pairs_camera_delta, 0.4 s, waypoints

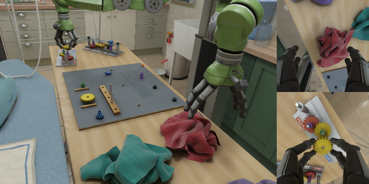R -405 -264 1200, -4 87 49, -96 -17 21, 39, tips 19 -27 146, 18 28 146, -18 28 147, -18 -27 146. L 216 53 597, -4 87 49, -99 1 -10, 126, tips 18 74 147, 18 -74 147, -18 -74 147, -18 74 147. Base. Camera 454, 4 -87 -49

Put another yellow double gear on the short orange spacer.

R: position x=-1 y=+10 z=+6 rotation rx=+0.0 ry=+0.9 rz=+0.4 grip=-14 thumb thumb_x=+0 thumb_y=+13 thumb_z=-4 index index_x=+1 index_y=-20 index_z=-6 middle middle_x=+1 middle_y=-20 middle_z=-5 ring ring_x=+1 ring_y=+19 ring_z=-5 | L: position x=+0 y=+0 z=+0 rotation rx=+0.3 ry=-0.1 rz=+0.2 | base forward=+0 left=+0 turn_left=+0.0
